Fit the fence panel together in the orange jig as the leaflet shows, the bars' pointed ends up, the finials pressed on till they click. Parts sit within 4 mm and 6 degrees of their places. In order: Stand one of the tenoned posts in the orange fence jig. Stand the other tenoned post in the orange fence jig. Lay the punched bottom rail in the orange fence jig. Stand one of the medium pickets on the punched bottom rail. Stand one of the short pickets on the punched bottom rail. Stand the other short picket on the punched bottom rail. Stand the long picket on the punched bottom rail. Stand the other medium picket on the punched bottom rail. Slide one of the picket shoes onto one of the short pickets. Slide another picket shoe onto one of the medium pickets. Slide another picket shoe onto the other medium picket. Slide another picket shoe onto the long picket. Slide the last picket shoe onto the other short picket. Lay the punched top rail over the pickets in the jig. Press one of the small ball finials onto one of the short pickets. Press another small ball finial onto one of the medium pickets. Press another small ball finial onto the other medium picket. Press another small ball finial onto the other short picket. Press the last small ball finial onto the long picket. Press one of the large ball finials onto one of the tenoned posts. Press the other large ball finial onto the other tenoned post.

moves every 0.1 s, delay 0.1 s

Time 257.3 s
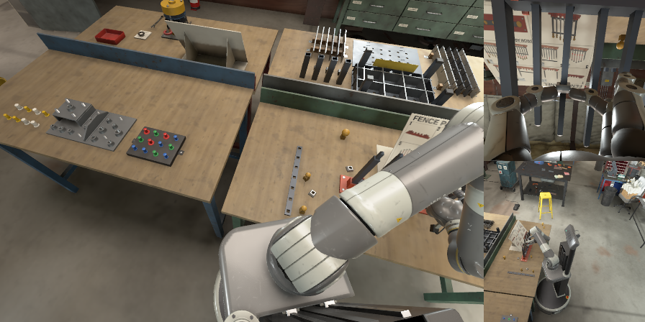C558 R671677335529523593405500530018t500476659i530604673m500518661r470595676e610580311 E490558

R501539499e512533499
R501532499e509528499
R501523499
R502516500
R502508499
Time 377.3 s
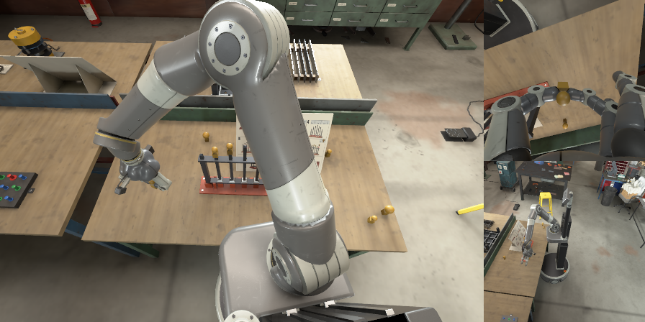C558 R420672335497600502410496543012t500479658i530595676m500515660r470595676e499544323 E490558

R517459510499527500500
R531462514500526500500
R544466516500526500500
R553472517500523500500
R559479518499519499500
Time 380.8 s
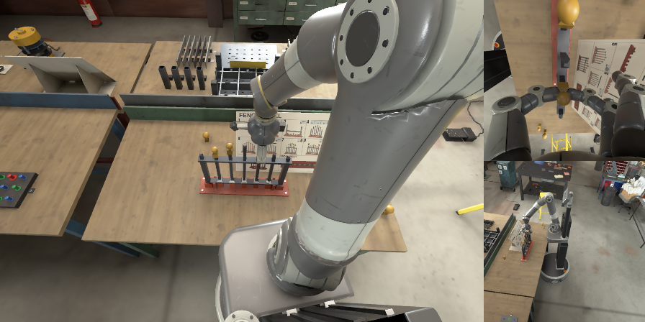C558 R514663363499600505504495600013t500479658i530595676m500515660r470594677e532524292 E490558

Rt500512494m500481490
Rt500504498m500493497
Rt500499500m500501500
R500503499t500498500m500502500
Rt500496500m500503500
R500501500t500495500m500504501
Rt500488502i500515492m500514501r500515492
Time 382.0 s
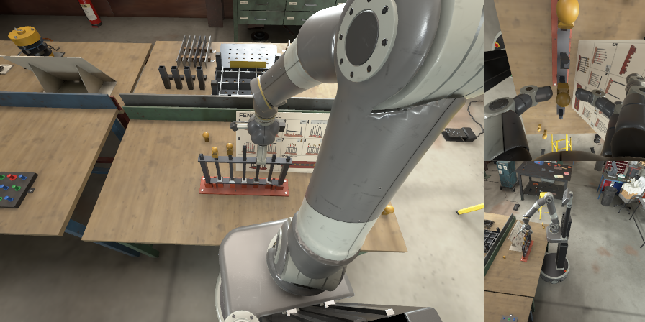C558 R514663363499600505504495600038t500468658i530616664m500530660r470614666e532524292 E490558

R508484497499510503500r500505495
R520483493499516505500
R534491489498520505500i500501499
R548505484498520505500r500501499
R556517482498519505500
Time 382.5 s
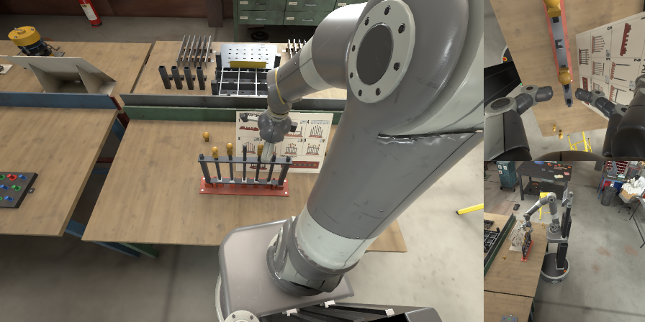C558 R523657360495600504528497596037t500468658i530624657m500529660r470624657e532522283 E490558

R559522481499519504500
R558524481499519502500
R557525480499518501500
R557526481499519501500e528506516
R557526481499520501500
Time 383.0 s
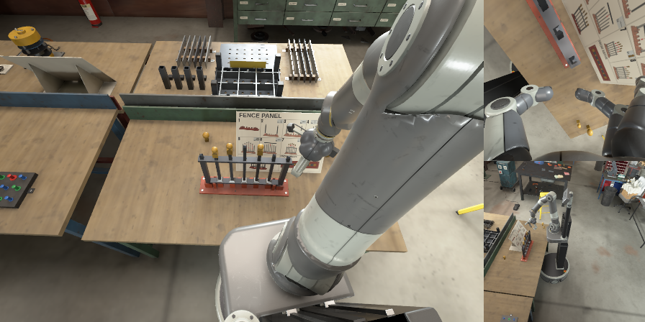C558 R554668349489599505560503580037t500468658i530624657m500529660r470624657e540523287 E490558

R559527480499521501500
R557528481498521500500
R556528482498521499500
R555528482498522498500
R555528481498523498500
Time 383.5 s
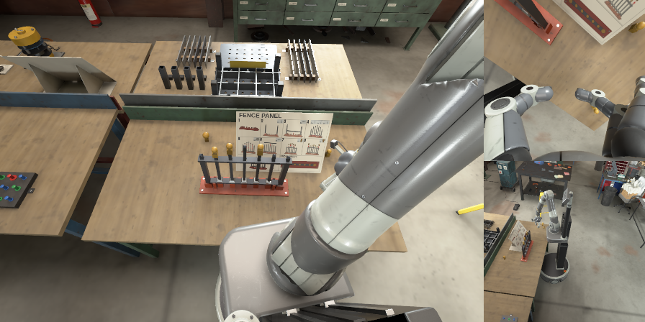C558 R585683339488599507586507550037t500468658i530624657m500529660r470624657e560529297 E490558

R555529482498523497500
R555530482498523497500
R554530483497522496500
R553531483497521496500
R552533484497521496500
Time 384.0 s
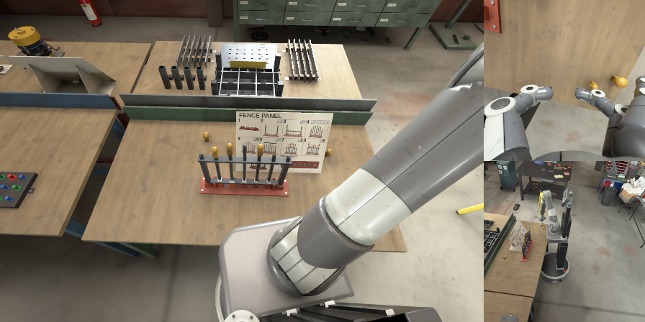C558 R615700328494600506599505508037t500468658i530624657m500529660r470624657e580542304 E490558

R548533485496520495500
R538533489496519495500
R525530494497516496500
R513524497498511496500
R505515500498507497500
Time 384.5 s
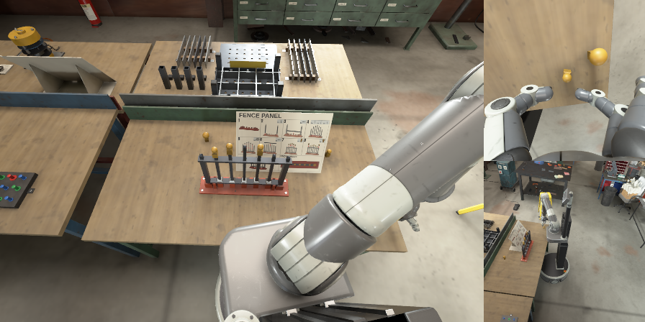C558 R638718320501600500596499472037t500468658i530624657m500529660r470624657e595559313 E490558

R501506502
hold
hold
hold
hold
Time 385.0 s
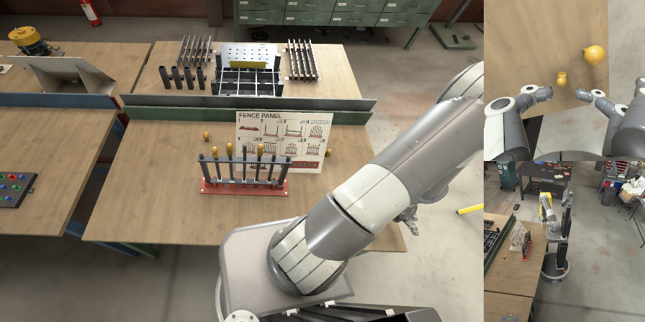C558 R639722320503600498594497466037t500468658i530624657m500529660r470624657e595563316 E490558

hold
R499501501
hold
hold
hold
R500508500
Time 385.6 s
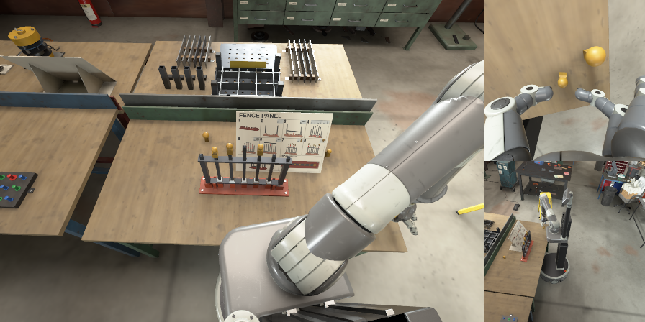C558 R639722320503600498594496466037t500468658i530624657m500529660r470624657e595563316 E490558

R500516500
R500522500
R500523499501500500500
R500521500
R500517500
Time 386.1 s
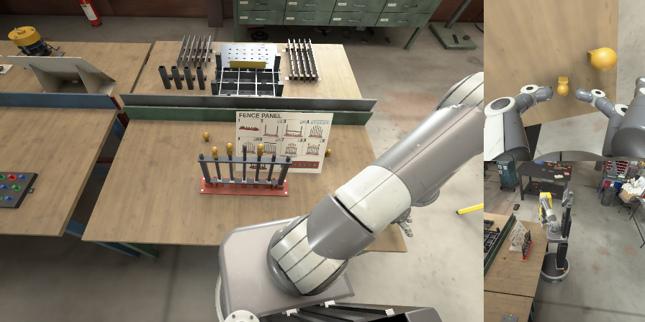C558 R639731320503600499594497466037t500468658i530624657m500529660r470624657e600570317 E490558

R500509500
R500502500
hold
hold
hold
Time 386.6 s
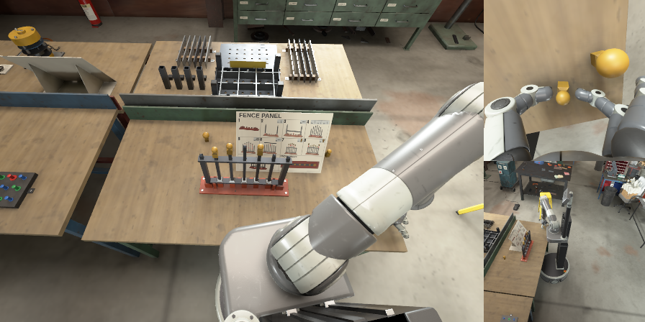C558 R639735320503600499594497466037t500468658i530624657m500529660r470624657e603573316 E490558

hold
R500500499
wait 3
Rt500505500m500495500
hold
Rm500495500
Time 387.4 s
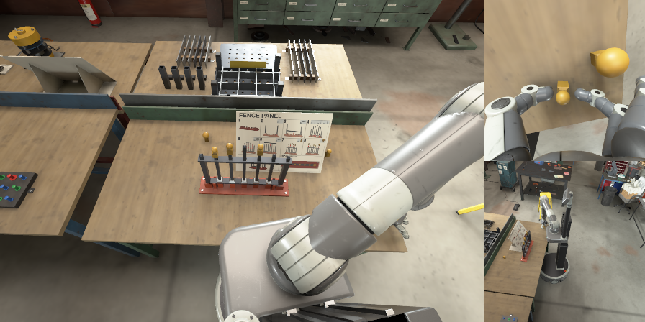C558 R639735320503600499594497466033t500470658i530624657m500527660r470624657e603573316 E490558

Rt500503500m500495500
Rt500503500m500495500
Rm500495500
Rt500503500m500495500
Rt500504500m500495500
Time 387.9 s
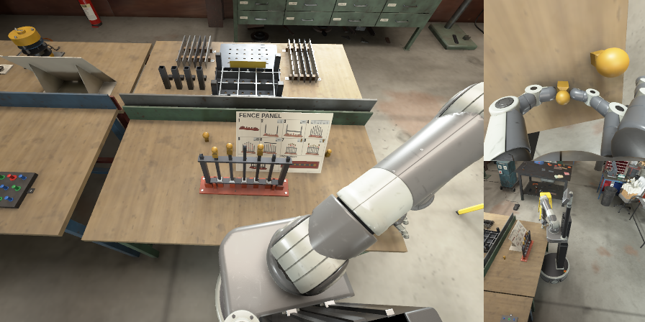C558 R639735320503600499594497466021t500475658i530624657m500519660r470624657e603573316 E490558

Rt500504500m500495500
Rt500504500m500495500
Rt500502499m500496498r500500501
Rt500508495i500496504m500487492r500497503
Rt500513492i500493506m500479486r500493506
Rt500515491i500493506m500477485r500493506
